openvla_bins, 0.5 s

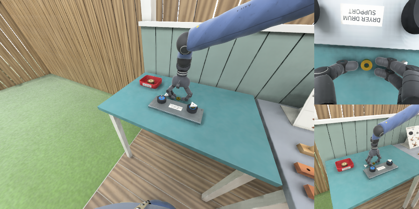R 148 -41 733, 1 76 65, -89 -28 35, 40, tips 0 -32 158, 15 30 160, -15 31 160. Camera 454, 0 -76 -65

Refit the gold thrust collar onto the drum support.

128 129 129 128 128 128 52 128 132 128 128 125 128 128 124 128
